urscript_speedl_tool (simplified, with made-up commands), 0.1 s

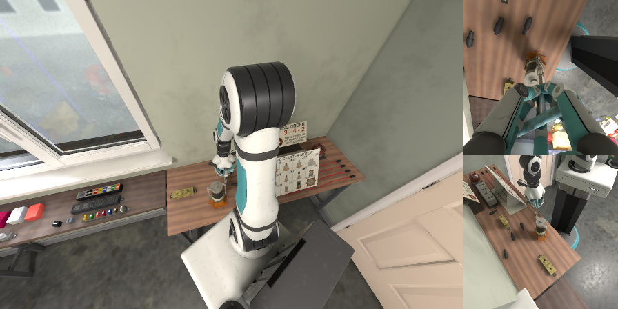R -41 694 455, -2 100 -8, -35 -9 -93, 1, tips 0 -9 146, 10 -4 147, 7 7 147, -3 7 148, -7 -3 149. Base. Camera 1008, 0 76 64, 100 0 0

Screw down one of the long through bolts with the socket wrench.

speedl(in_tool([0.000, 0.000, 0.000, 0.00, 0.00, 0.00]), a=5)
rq_move(206)
set_thumb([0.000, 0.000, 0.000])
set_index([0.000, 0.000, 0.000])
set_middle([0.000, 0.000, 0.000])
set_ring([0.000, 0.000, 0.000])
set_little([-0.010, -0.010, 0.010])
set_base([0.000, 0.000, 0.00])
